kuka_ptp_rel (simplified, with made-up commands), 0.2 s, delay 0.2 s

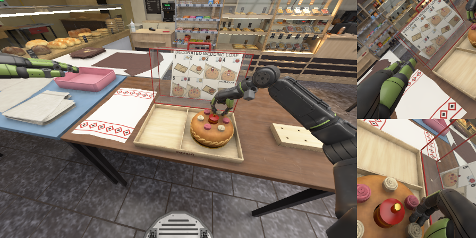R joints 72 49 -56 94 88 -75 -14, 527 -192 109, -1 0 -100, 58 81 0, 23, tips 15 28 124, 23 65 125, 6 67 125, -10 41 60, -21 40 55. L joints 83 88 -36 116 109 -84 6, 359 340 303, 16 -9 -98, -86 48 -18, 29, tips 55 -104 74, 27 -144 96, 4 -153 102, -18 -145 97, -40 -125 83. Torso joints 346. Base. Camera 103 1 478, 71 0 -70, 0 -100 0

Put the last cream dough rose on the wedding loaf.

R: GRIP(26.8)
R: SET_thumb({thumb_x 0.0, thumb_y -5.9, thumb_z 0.7})
R: SET_index({index_x 0.2, index_y 3.8, index_z 0.2})
R: SET_middle({middle_x 0.0, middle_y 5.4, middle_z 0.7})
L: GRIP(29.0)
